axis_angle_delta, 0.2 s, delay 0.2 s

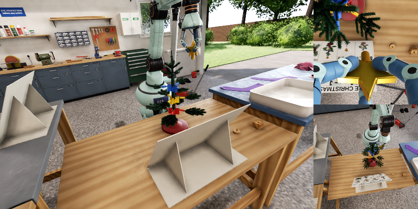R 457 -23 468, 4 3 -100, 50 86 5, 19, tips 0 -19 146, 15 10 147, -14 7 146. Base. Camera 1040 -512 537, -82 38 -43, 45 89 -8

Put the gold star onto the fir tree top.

position: -5.9 -6.2 6.4; rotation: 0.01 -0.46 0.89 0.6; gripper: 0.4; thumb: 0.0 0.3 -0.1; index: -0.6 -0.1 -0.2; middle: 0.8 -0.4 -0.4
base: 0.0 0.0 0.0
